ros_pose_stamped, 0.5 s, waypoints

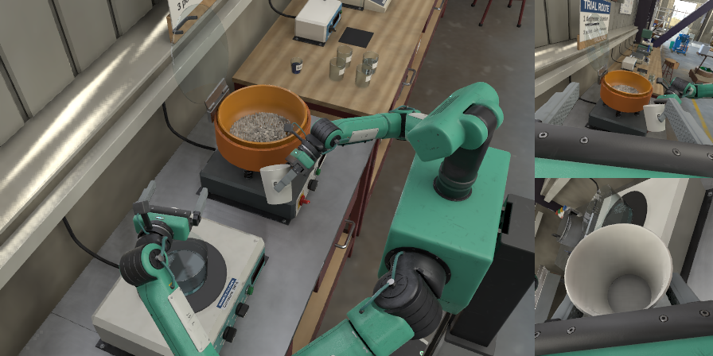R 502 -96 300, 44 76 -47, 45 -64 -62, 83. L 610 215 558, 21 -97 -9, -98 -21 1, 110. Camera 123 825 1438, 27 -61 -74, -92 -40 -1
right_pose: {position: {x: 0.5018, y: -0.0957, z: 0.2996}, orientation: {x: -0.850, y: -0.116, z: -0.312, w: 0.407}}
right_gripper: {position: 0.0832}
left_pose: {position: {x: 0.6095, y: 0.2154, z: 0.5583}, orientation: {x: 0.576, y: -0.461, z: 0.524, w: 0.425}}
left_gripper: {position: 0.1100}

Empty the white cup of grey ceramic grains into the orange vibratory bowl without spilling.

right_pose: {position: {x: 0.4560, y: -0.0426, z: 0.2493}, orientation: {x: -0.777, y: -0.424, z: -0.350, w: 0.308}}
right_gripper: {position: 0.0799}
left_pose: {position: {x: 0.6091, y: 0.2155, z: 0.5585}, orientation: {x: 0.576, y: -0.461, z: 0.524, w: 0.425}}
